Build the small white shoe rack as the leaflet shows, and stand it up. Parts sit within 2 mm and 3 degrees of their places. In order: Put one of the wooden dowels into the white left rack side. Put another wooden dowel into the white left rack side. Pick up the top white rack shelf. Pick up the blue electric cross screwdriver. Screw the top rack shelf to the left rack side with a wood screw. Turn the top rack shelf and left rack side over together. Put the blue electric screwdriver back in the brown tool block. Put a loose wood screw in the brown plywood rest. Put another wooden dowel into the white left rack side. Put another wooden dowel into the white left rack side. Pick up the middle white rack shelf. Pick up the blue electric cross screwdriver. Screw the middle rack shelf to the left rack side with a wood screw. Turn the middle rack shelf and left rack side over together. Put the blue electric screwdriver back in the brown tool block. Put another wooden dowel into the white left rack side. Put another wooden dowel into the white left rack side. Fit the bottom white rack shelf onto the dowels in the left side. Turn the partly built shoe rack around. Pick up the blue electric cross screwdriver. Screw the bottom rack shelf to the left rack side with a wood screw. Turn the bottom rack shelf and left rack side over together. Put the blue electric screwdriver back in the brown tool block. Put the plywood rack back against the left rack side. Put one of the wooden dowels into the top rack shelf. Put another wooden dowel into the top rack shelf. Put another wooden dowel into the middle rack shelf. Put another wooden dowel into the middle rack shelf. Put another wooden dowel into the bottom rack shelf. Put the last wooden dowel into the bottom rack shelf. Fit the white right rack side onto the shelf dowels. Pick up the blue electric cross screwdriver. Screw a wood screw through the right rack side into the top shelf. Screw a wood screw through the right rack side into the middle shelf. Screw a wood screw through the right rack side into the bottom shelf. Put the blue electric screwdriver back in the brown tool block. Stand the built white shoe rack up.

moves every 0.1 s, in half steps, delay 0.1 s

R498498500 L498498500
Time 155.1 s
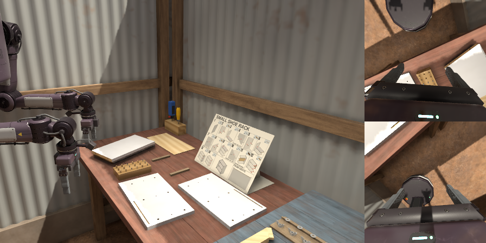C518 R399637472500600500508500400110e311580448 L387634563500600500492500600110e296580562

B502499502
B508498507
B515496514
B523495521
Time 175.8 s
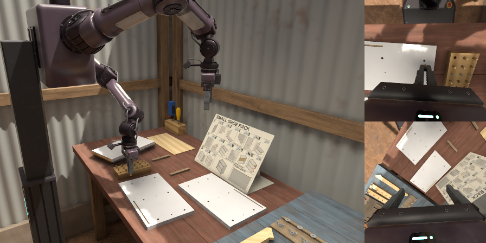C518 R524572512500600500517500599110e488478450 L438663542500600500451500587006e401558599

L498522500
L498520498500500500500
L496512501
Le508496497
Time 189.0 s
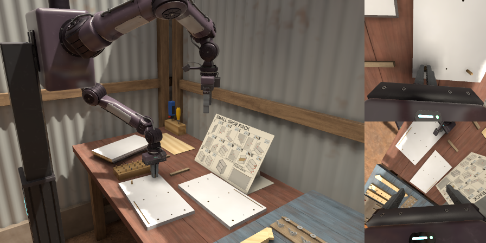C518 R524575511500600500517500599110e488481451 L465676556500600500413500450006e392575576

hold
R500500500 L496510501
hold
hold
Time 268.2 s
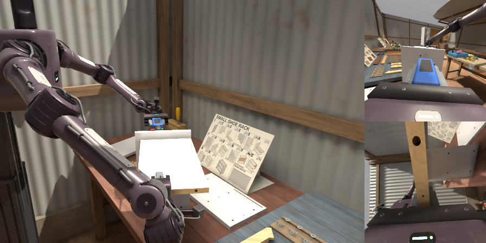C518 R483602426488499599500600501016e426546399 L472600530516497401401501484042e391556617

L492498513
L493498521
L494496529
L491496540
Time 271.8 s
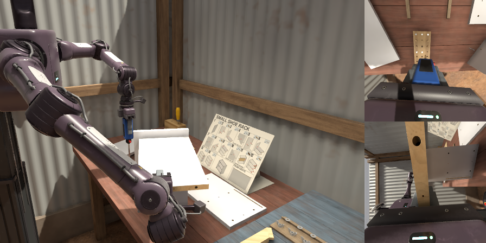C518 R483602429485499599500600502016e426546400 L431624573501600496549496413042e386526628

L492522503
L494526503500498500500
L496524503
L498512502500500500500
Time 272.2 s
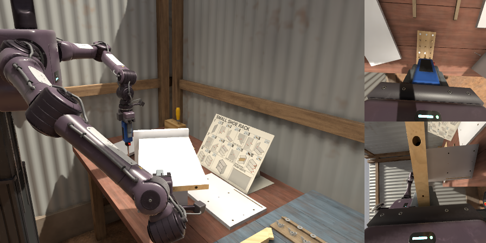C518 R483602429485498599500600502016e426546400 L430629574500600500554500416042e388529627

L496502501
hold
hold
hold
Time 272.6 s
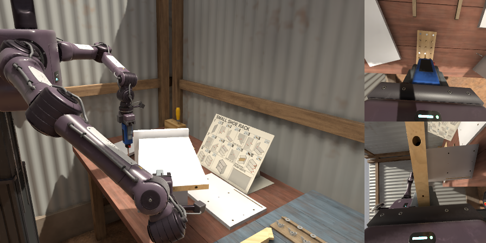C518 R483602429485498599500600502016e426546400 L430631574500600500554500416042e389529627

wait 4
L499510504
L499520506
L499520504500500498500
L498514500
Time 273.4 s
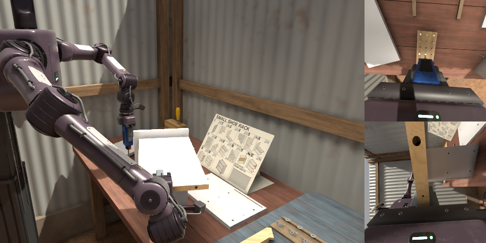C518 R483602429485498599500600502016e426546400 L431634575500600500554500416042e389531626

L496514501
L498512502
L496510503
hold
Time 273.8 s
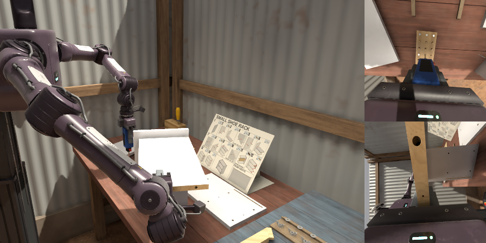C518 R483602429485498599500600502016e426546400 L431636574501600500554500416042e389532626

hold
L496486503
L496466503
L498450502e500476500
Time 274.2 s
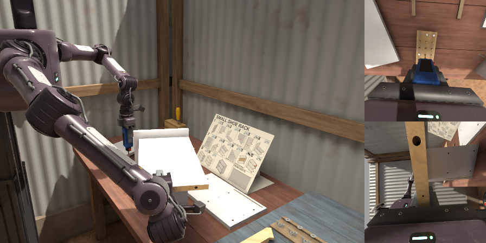C518 R483602429485498599500600502016e426546400 L431633575501600500554500416042e388531627

L496450501e502472500
L496460501
L496472501
L498482502
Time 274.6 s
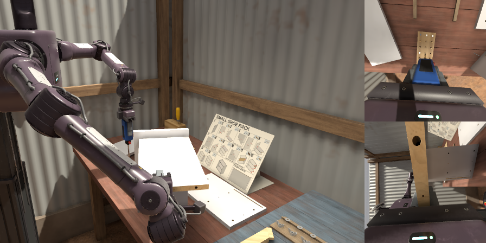C518 R483602429485498599500600502016e426546399 L431625574501600500554499416042e388527627

hold
L496498503
hold
hold
hold
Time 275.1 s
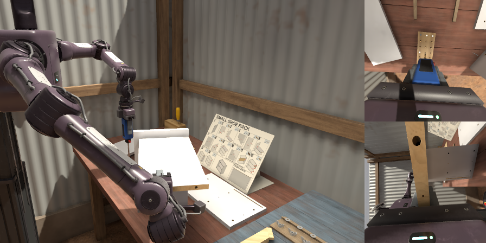C518 R483602429485498599500600502016e426546399 L431624575501600500554500416042e387526628

hold
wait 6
L500494500
L507484495490504497500
L519474489477506495500
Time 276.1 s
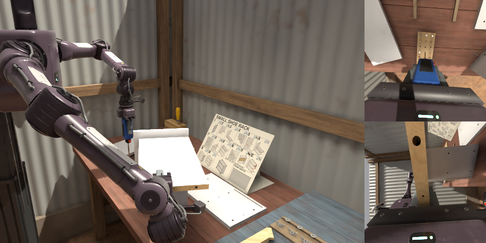C518 R483602429485498599500600502016e426546399 L431624574501600499553499415042e387526628

L532472485463510493500
L544476480452512490500
L551476477446514487500
L557472476441516484500
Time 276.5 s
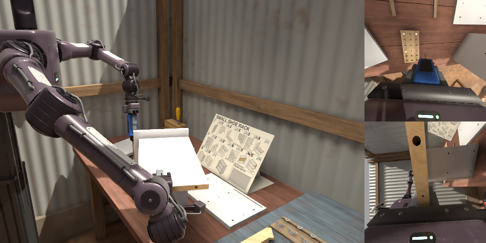C518 R483602429485499599500600501016e426546399 L441618569506593464544465417042e377527632

L559468476439514482500
L557468476439512480500
L558466478438512478500
L558464478440512476500e524534485
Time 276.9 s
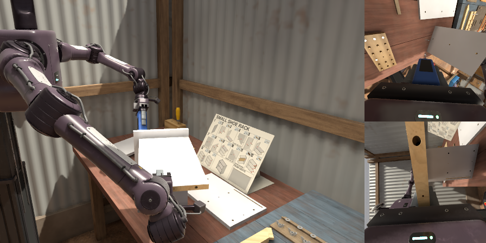C518 R483602429485498599500600502016e426546399 L454611564511566426528426439042e376533632

L554466480442508476500e532540481
L550468483444506477500
L544470486451504481500
L539472487457504482500
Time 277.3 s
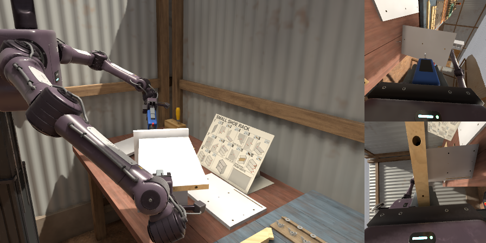C518 R483602429485498599500600502016e426546400 L465606560514533407513406469042e381540629

L531476490463502483500
L523480493470500486500
L515484494479500491500
L511488490485500494500
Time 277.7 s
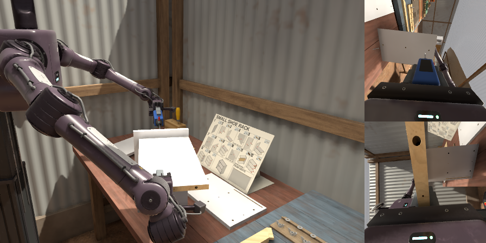C518 R483602429485498599500600502016e426546400 L472601558515507401502400493042e386550623

L507494481492500497500
L502498471
L500496470
L501496476
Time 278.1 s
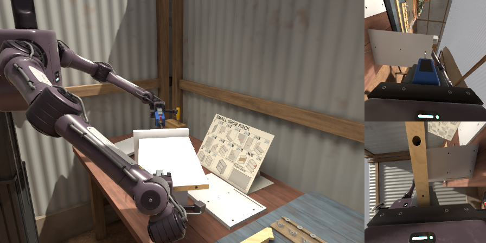C518 R483602429485498599500600502016e426546400 L474601553515502401500400498042e388554620

L498496488
hold
hold
L496498501
L496498501
